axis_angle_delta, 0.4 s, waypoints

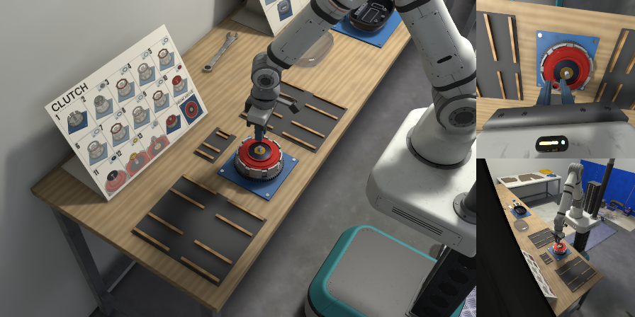R 489 213 111, 1 0 -100, -21 98 0, 18. Base. Camera 43 1013 1118, 34 -53 -77, -83 -56 2

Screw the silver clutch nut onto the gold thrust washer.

position: -1.6 2.4 0.4; rotation: 0.03 0.04 1.00 4.4; gripper: 0.0
base: 0.0 0.0 0.0
